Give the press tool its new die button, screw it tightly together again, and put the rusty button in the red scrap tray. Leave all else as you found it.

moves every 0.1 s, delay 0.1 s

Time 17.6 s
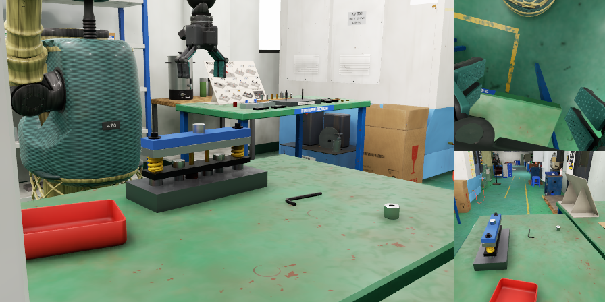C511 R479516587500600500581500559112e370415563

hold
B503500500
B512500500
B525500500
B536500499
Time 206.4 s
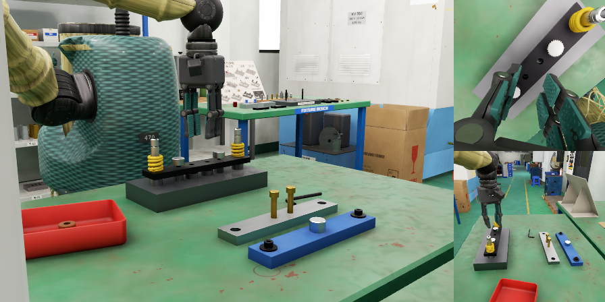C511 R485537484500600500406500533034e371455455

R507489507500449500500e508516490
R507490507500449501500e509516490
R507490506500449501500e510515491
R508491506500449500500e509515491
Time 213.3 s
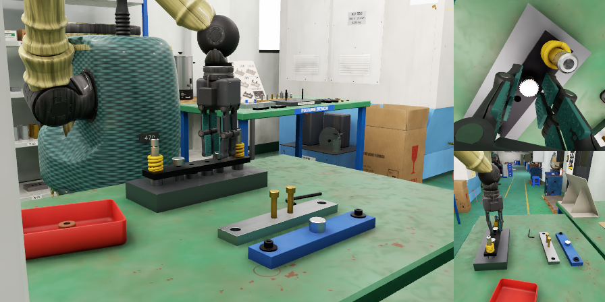C511 R493549490500600500585500447029e402415504

R500500500500447500500e479524456
R500501499500446500500
R500500500500445501500e484528459
R500500501499445501500
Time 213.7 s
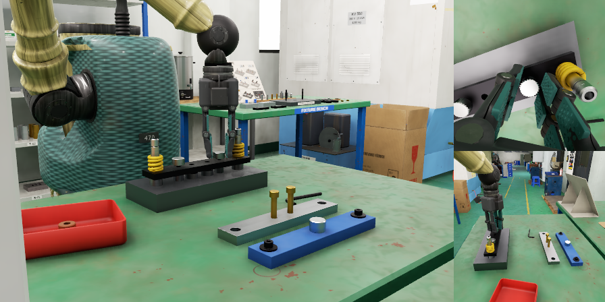C511 R493549490500600500599500517028e394424487

R500501500500446500500e487529464
R500501500500446500500e488531465
R500500500500446500500
R501500501500446501500e492529473
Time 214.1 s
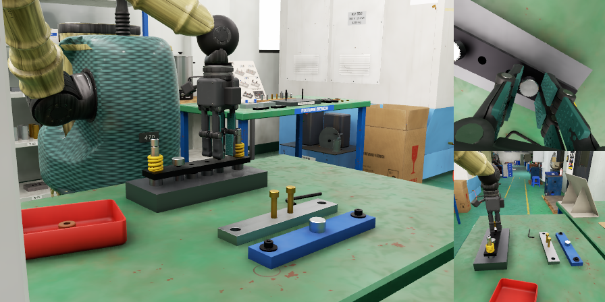C511 R493549490500600500555500584028e388436471

R501500501500445501500
R500501499500445500500e494528477
R500500500500446500500e495527478
R500500501500446501500
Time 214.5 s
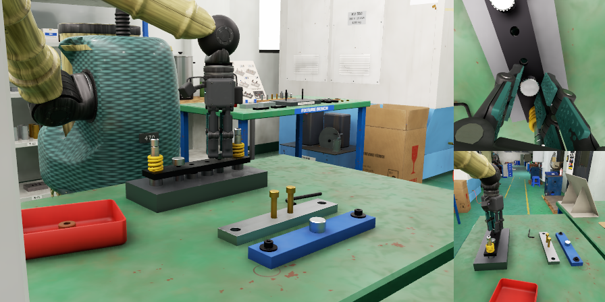C511 R493549490500600500476500597028e385448461

R501501501500445501500e498525482
R501500500500445500500
R500500500500446500500e497525485
R500500500500446500500
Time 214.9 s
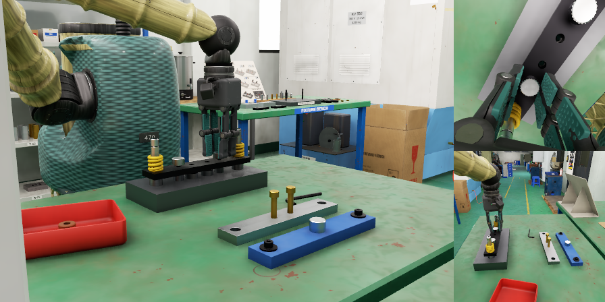C511 R493549490500600500413500549028e384459453

R500500500500445501500e499523487
R500500500500445501500
R501501501500447500500e500521489
R501500501500448500500
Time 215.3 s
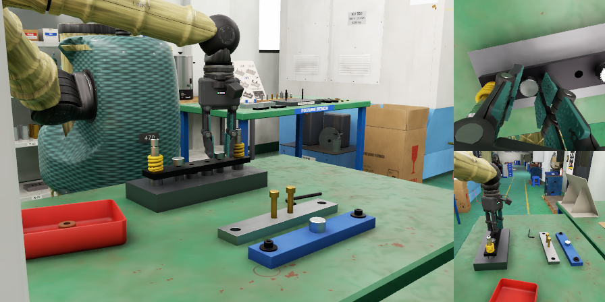C511 R493549490500600500405500470028e383468448

R500500500500448500500e500519491
R500500500500448500500
R500501500500448501500e501520491
R500501500500449501500
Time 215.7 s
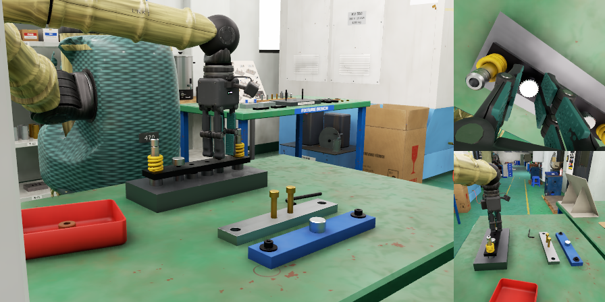C511 R493549490501600500453500412028e383476444

R501501500500464500500
R500500501500485500471
R500500501500512500500e500498501
R500500500500536500500
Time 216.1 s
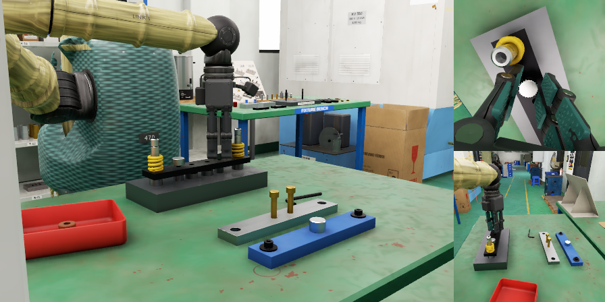C511 R493549490500600500503500400028e383481442

R501500500500549500500e499485506
R501500500500553500500
R500500500500553500500e499483507
R500500500500553499500
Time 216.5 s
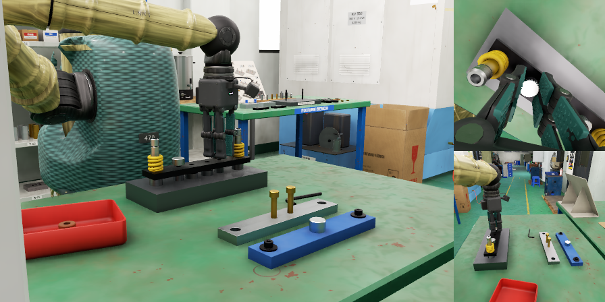C511 R493549490500600500443500418021e383475444

R500500500500553499500e499482509
R500500500499552500500
R501500500500553500500e501480511
R501500500500554500500e501481511
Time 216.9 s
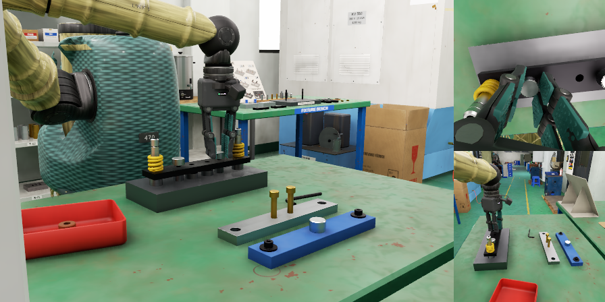C511 R493549490500600500402500482021e383467448

R501500500499554500500
R500500500499555500500e502477514
R500500500500555500500
R500500500500555500500e503475516
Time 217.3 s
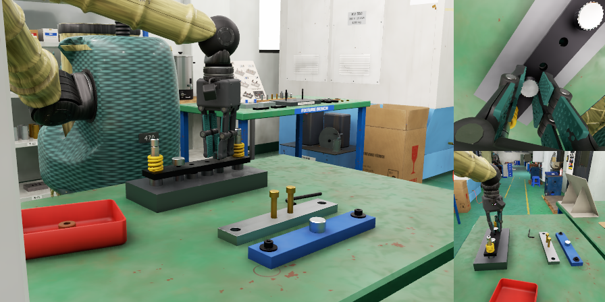C511 R493549490500600500419500559021e384458453

R501500501499555500500e504474518
R501500501499555500500
R500500500499555500500e506473523
R500500500500555500500
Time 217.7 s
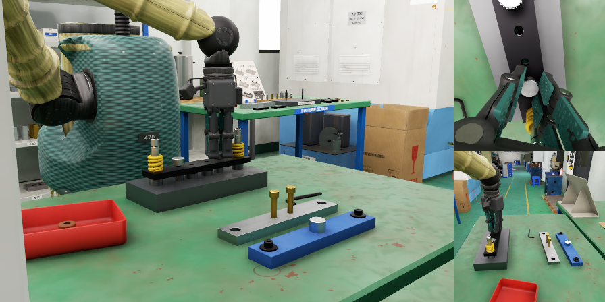C511 R493549490500600500488500599021e385447461

R500500500500555500500e508471526
R500500500499555500500e510471529
R500500500499555500500
R500500500499554500500e513471535
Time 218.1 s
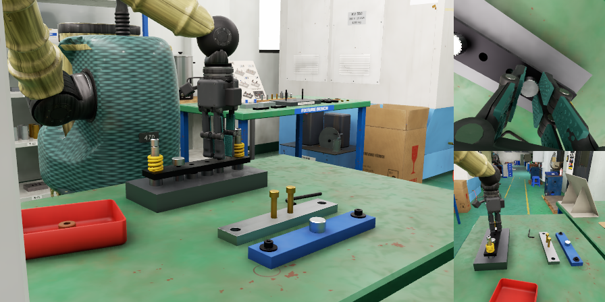C511 R493550490500600500565500576021e388436472

R500500501499554500500
R500500500500555500500e516472539
R500500501500555500500e518473541
R500500501499555500500e520475543
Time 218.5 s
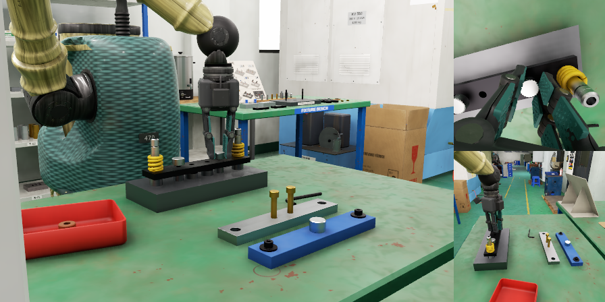C511 R493550490500600500600500504021e394423487

R500500500499546500500
R500500500499525500500
hold
R500499500500501500500
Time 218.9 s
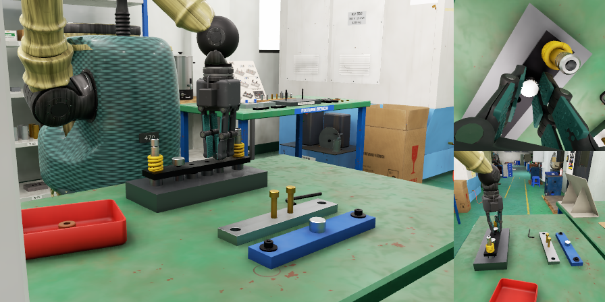C511 R493550490500600500583500445021e401416502

hold
hold
R500499500500498500510
R500499501500493500507
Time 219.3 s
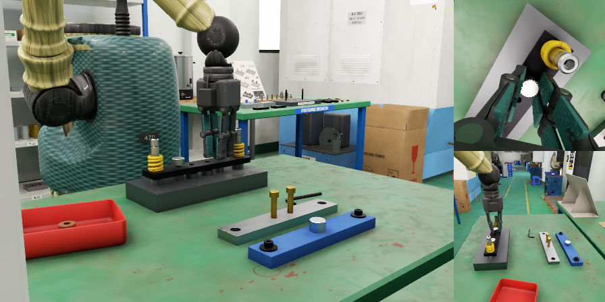C511 R493550490500600500583500444021e401415502

R500499501500475500500e490509480
R500500500500456500500e483519464
R500501499500447500500e481525457
R500500500500446500500e482527458
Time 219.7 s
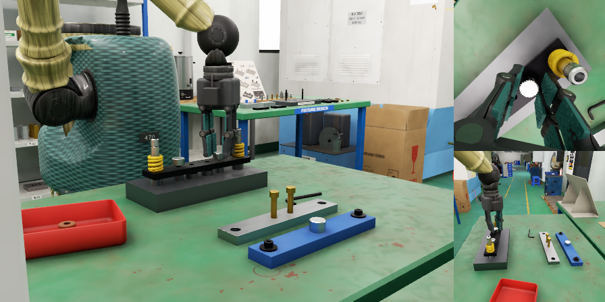C511 R493549490500600500597500477028e397419494

R501500501500446501500e484528460
R501500500499445501500
R500501499500445500500e488529466
R500500500500446500500e488531466
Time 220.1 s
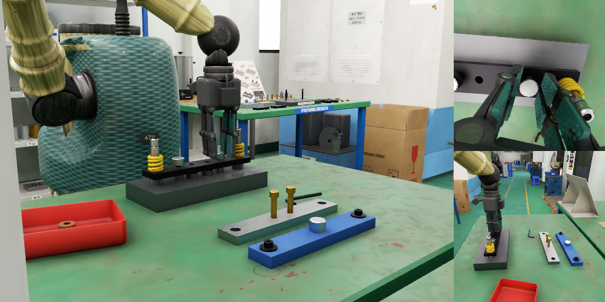C511 R493549490500600499584500555028e390431477

R500500500500446500500
R501501501500446501500e493529474
R501500501500445501500
R500500500500445500500e494527478
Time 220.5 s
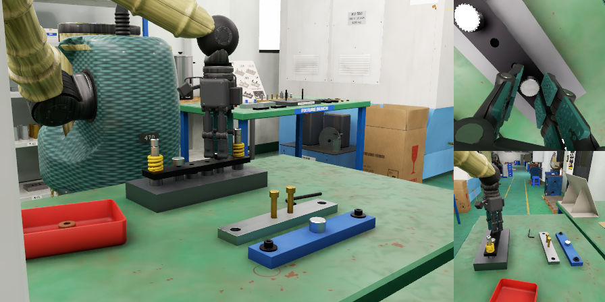C511 R493549490500600500517500598028e386444464

R500500500500446500500e495527479
R500501500500446501500
R501501500500446501500e498525483
R500500501500445500500
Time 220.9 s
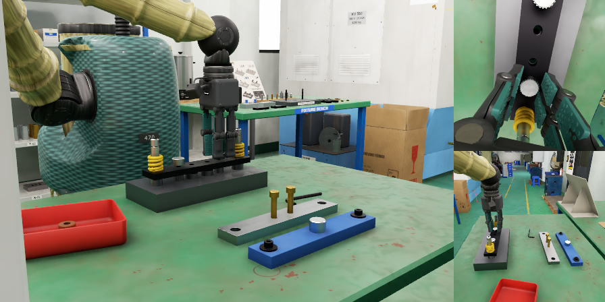C511 R493549490500600500440500580028e384455456

R499500500500445500500e498524485
R500500500500446500500
R501501500500446500500e500522488
R500500501500446501500e501522489
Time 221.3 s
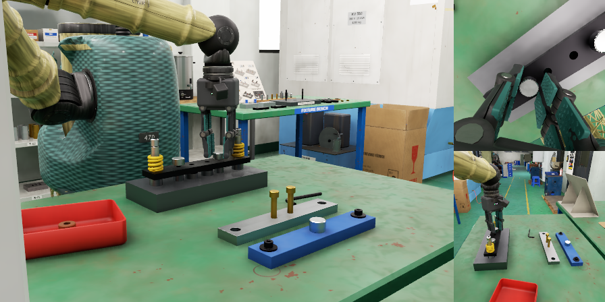C511 R493549490500600500401501511028e383465449

R500500500500446501500
R501500500500447500500e500519491
R501500501500448500500
R500501500500448500500e501519492
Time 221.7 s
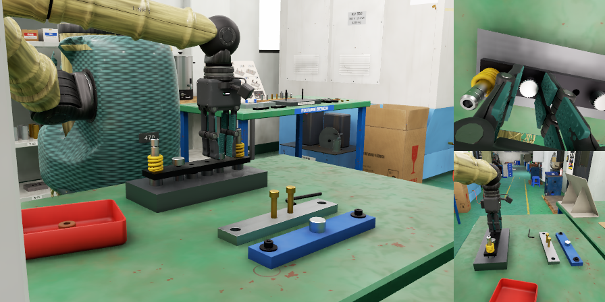C511 R493549490500600500423500436028e383473445

R500500500500448500500
R500501500500449500500e501518493
R500501500500464501500
R500500501500485501471
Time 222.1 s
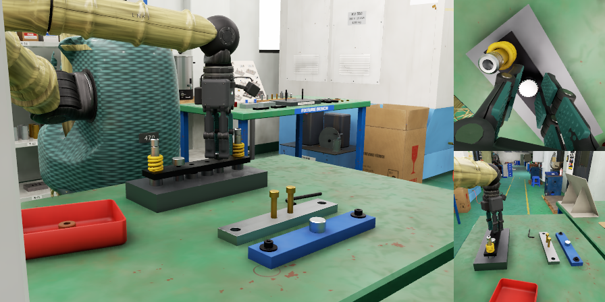C511 R493549490500600500490500401028e383481442

R500500501500512500500e500497501
R500500500500536499500
R501500500500549500500e499485506
R501500500500553500500
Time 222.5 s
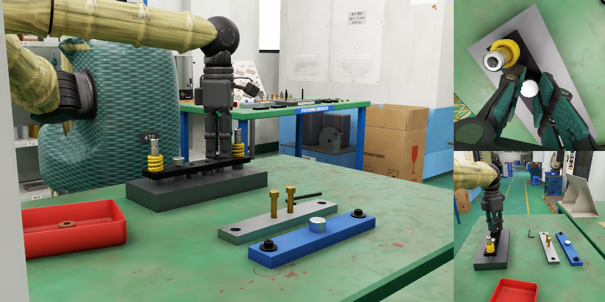C511 R493549490500600500479500402022e383480442

R501500500500553500500e499483507
R500500500499553500500
R500500500499553500500e501481509
R501500500500553500500
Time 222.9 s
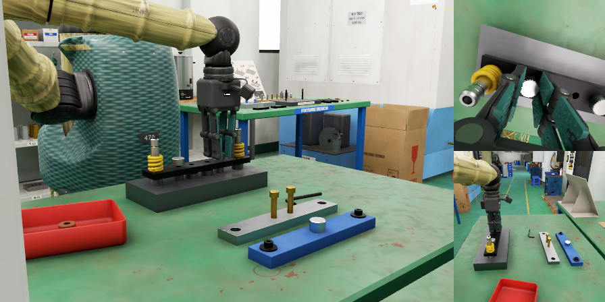C511 R493550490500600500416500446021e383472446

R501500500500553500500e500481510
R501500500499553500500
R501500500499554500500e501479512
R501500500499555500500
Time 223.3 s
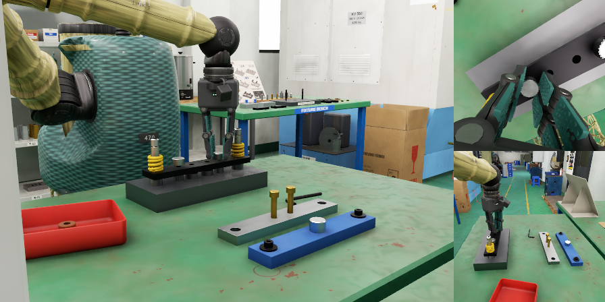C511 R493550490500600500402500522021e383464450

R501500500500555500500e502476515
R501500500499555500500e502476515
R501500501499555500500
R501500500500555499500e504473520
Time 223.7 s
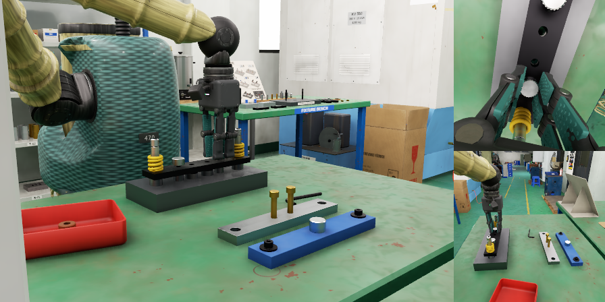C511 R493550490500600500450500586021e384454456

R501500501500555499500e505474520
R501500500500555500500
R500500501500555500500e508472526
R500500501499555500500e508473527
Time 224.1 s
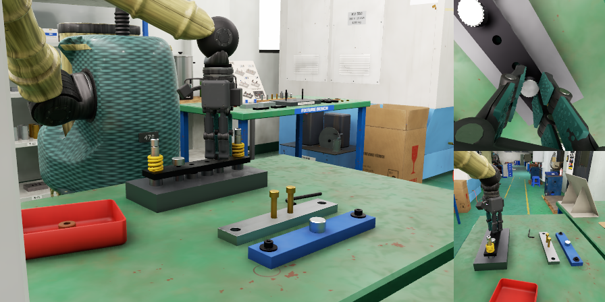C511 R493550490500600500529500596021e386443465

R500500501500555500500
R500500501500555500500e512471533
R500500501500555500500
R500500501500554500500e516471538
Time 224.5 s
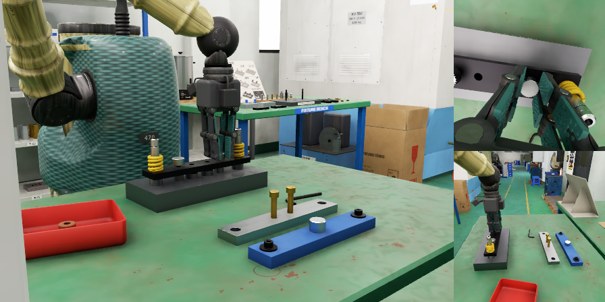C511 R493550490500600500590500544021e390431477

R500500501500554500500e517473540
R500500501500555500500e519474542
R500499501499547500500
R500499501499525500500e510489522
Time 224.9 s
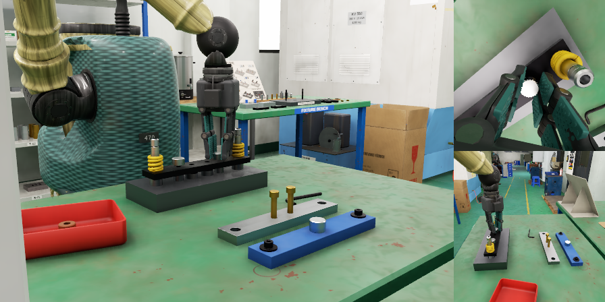C511 R493550490500600501593500464021e398419494

R500499501499507500500
hold
hold
R500499501500498500510
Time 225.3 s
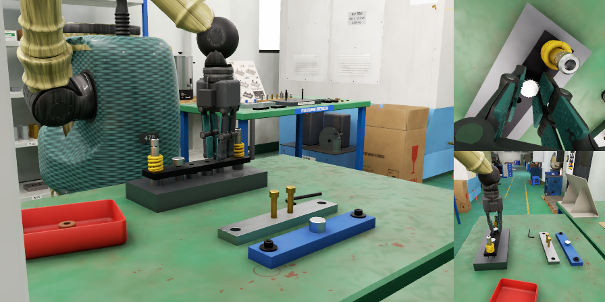C511 R493550490500600500583500444021e400416500

R500499501500493500507
R501499501500475500500
R501500500500456500500e484520464
R500500499500447501500e481526456
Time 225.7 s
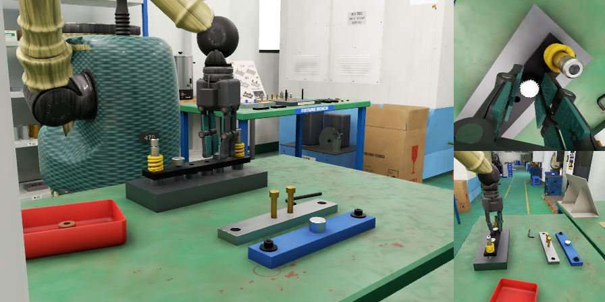C511 R493550491500600500591500458029e399418497

R499500499500445501500
R500500500500445500500e485529461
R501500501500446500500e486530463
R500501500500446501500
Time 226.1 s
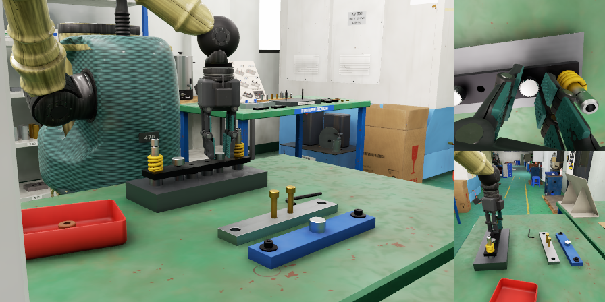C511 R493550490500600500593500537028e391429479

R500501500500446501500e490530470
R500500501500445500500
R500500500500445500500e492529474
R500500500500446500500
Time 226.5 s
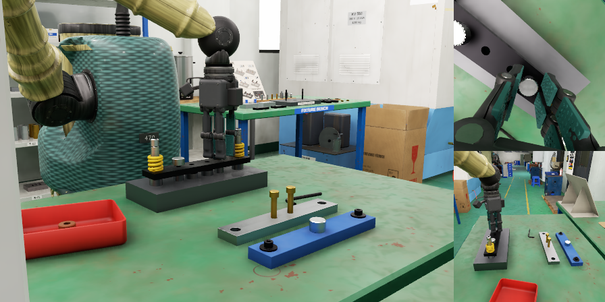C511 R493550490500600500537500593028e386442466

R501501500500446501500e496527478
R500500500500446501500
R500500500500445500500e497526482
R500500501500445500500
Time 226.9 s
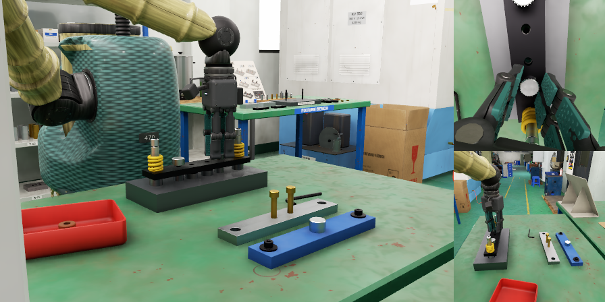C511 R493550490500600500458500591028e384453457

R500501501500446500500e498525484
R501500500500446500500
R501500500500445500500e499523487
R500500500500445500500
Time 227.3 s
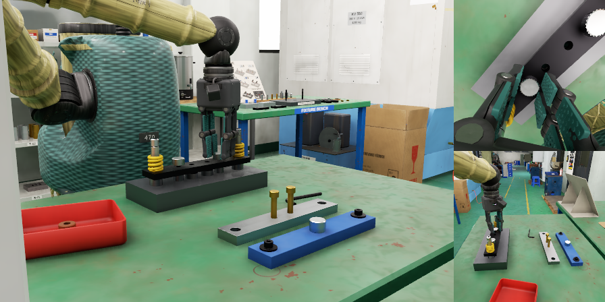C511 R493550490500600500405500531028e383463450

R500500500500446501500e500521489
R500500500500447501500
R501501500500447500500e501520491
R500500500500448500500
